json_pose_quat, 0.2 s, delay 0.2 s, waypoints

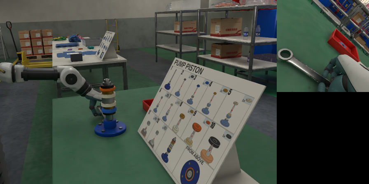R 596 -325 806, 9 -3 -100, 99 -7 9, 6, tips 18 32 106, 18 61 109, 6 45 63, -10 42 56, -22 42 51. Base. Camera 333 -1316 1209, 38 88 -29, 91 -40 -4
{"arm": {"position": [0.596, -0.325, 0.806], "rotation": [0.040, 0.730, 0.682, 0.022], "gripper": 0.006, "thumb": [0.018, 0.032, 0.106], "index": [0.018, 0.061, 0.109], "middle": [0.006, 0.045, 0.063], "ring": [-0.010, 0.042, 0.056], "little": [-0.022, 0.042, 0.051]}, "base": [0.000, 0.000, 0.000]}

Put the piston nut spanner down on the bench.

{"arm": {"position": [0.595, -0.325, 0.805], "rotation": [0.040, 0.731, 0.681, 0.020], "gripper": 0.014, "thumb": [0.018, 0.026, 0.106], "index": [0.017, 0.067, 0.109], "ring": [-0.010, 0.042, 0.057], "little": [-0.021, 0.041, 0.052]}, "base": [0.000, -0.001, 0.000]}
